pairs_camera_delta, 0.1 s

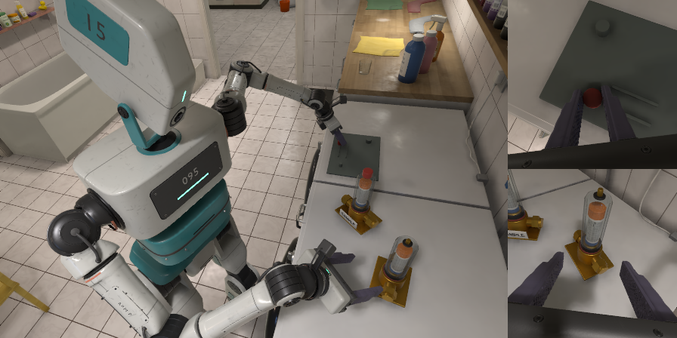R 258 251 726, 78 14 62, 44 58 -68, 85. L 377 -125 1312, 55 52 65, 24 65 -72, 28. Base. Camera 1702, -10 -72 -69

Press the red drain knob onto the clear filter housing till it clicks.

R: position x=+0 y=+0 z=+0 | L: position x=+0 y=+0 z=+0 rotation rx=+0.0 ry=+0.0 rz=+0.0 grip=-13 | base forward=+0 left=+0 turn_left=+0.0
